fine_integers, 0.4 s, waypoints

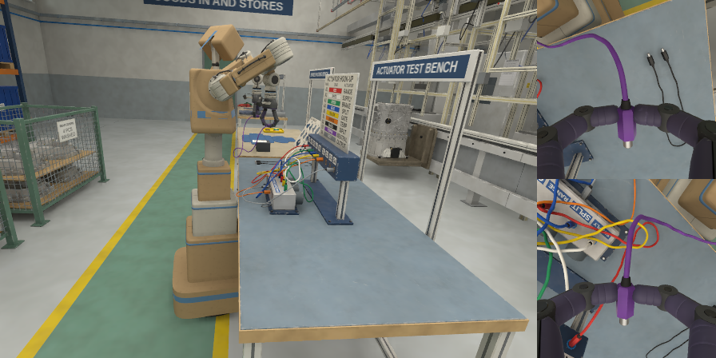R 270 -192 320, 0 0 -100, -50 87 0, 9, tips 0 -14 130, 0 12 129. L 280 177 322, 0 1 -100, 42 91 1, 9, tips 0 13 129, 0 -13 130. Base. Camera -126 -1668 550, 25 91 -32, 97 -25 5
26962,-19215,32027,8154,-30325,47,897,0,-1379,12987,0,1178,12896,28021,17672,32153,-6680,-30645,-132,927,0,1287,12868,0,-1300,12993,0,0,0

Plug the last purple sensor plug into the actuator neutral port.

26939,-19269,32017,8184,-30299,13,0,0,156,11889,0,-649,12055,28041,17673,32145,-6750,-30638,-162,0,0,-125,11764,0,627,12000,14,70,5
